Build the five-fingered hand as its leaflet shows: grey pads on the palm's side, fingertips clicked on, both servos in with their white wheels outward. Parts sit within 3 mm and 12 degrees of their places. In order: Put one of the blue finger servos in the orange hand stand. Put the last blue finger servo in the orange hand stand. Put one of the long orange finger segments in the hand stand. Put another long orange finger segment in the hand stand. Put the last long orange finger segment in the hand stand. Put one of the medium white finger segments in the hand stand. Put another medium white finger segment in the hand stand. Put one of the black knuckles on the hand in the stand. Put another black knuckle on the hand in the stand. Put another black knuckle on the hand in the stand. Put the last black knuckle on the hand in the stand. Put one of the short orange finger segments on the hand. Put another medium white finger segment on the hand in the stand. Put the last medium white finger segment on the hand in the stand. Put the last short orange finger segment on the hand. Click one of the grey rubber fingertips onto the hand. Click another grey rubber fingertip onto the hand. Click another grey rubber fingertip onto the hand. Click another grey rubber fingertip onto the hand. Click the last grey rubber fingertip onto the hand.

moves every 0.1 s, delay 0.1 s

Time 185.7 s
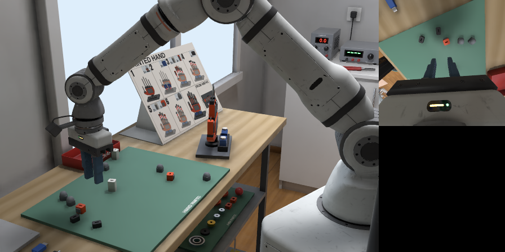C521 R434625490501600500426500567028e511517476

R482522476
R489517486
R495509494
hold
hold
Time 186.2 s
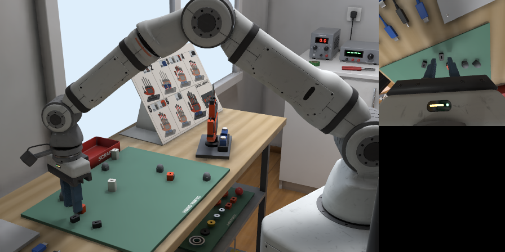C521 R425636478500600500428500569028e503526471

hold
R500500500
R501504500
R502510501500499500500
R502515501500498499500
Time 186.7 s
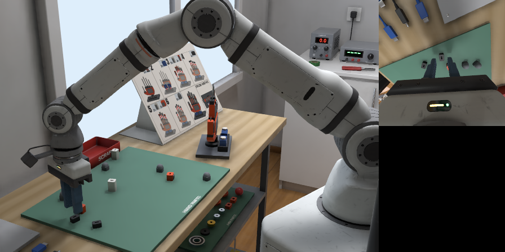C521 R426638478500600500427500568028e502527471

R501516500
R500514500
R500508500
R500504500
hold
